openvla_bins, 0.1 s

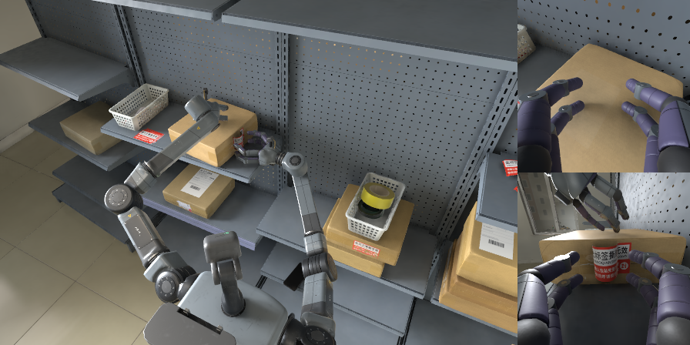R -64 -126 1631, -83 -36 43, 56 -59 58, 80, tips 22 -49 176, 22 50 176, -22 50 176, -22 -48 176. L -204 -262 1673, 10 -7 99, 100 2 -9, 70, tips 22 45 176, 22 -44 176, -22 -44 176, -22 43 176. Camera 1423, -5 -73 -69

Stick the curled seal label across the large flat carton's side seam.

135 129 119 128 128 128 132 128 128 128 128 128 128 128 128 128 128 128 128 128 122 121 128 128 128 131 128 128 128 128 128 128 128 127 127 128 129 127
